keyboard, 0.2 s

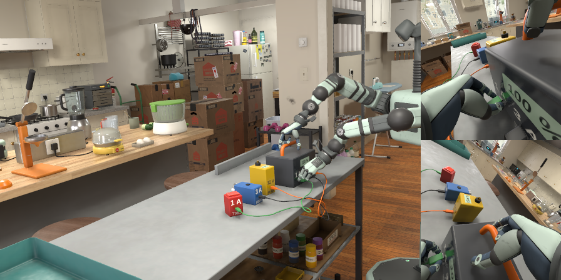R 317 411 1728, -5 98 -20, -100 -3 8, 43, tips 13 1 105, 13 77 105, 5 36 62, -9 34 55. L 354 536 1668, -43 81 39, 68 1 73, 7, tips 16 -26 104, 13 -53 106, 6 -38 52, -8 -36 47. Base. Camera 573, -1 20 98, 100 7 0

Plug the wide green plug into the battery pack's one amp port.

R> x15 index -2 0 1 L> d1 s2 thumb 0 2 1 index 0 -1 0
